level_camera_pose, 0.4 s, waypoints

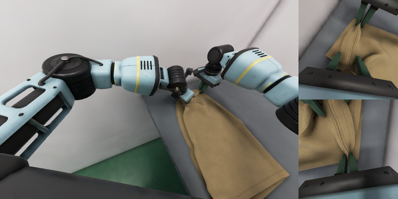R 299 392 421, 1 100 0, -44 0 90, 8. L 184 389 360, 44 84 33, 59 1 -81, 46. Base. Head 8 48. Camera 1231, 0 74 67, 100 0 0
R575598355501600500456500590008 L546597340544584533559501419046 B500500500 E500500

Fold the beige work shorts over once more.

R575599355501600500456501590006 L546597340544584533559501419055
